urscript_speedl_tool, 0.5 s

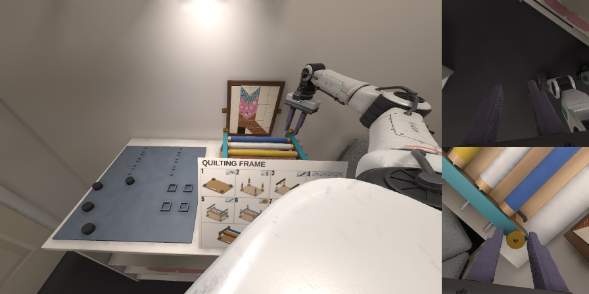R 344 400 601, 0 100 0, -57 0 82, 37. L -433 357 -147, 0 100 0, 78 0 62, 37. Base. Head -43 40. Camera 560, 0 64 76, 100 0 0

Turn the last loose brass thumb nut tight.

speedl(in_tool([0.000, 0.000, 0.000, 0.00, 0.00, -1.72]), a=5) # right
rq_move(182) # right
speedl(in_tool([0.000, 0.000, 0.000, 0.00, 0.00, 0.00]), a=5) # left
rq_move(181) # left
set_base([0.000, 0.000, 0.000])
set_head([0.00, 0.00])
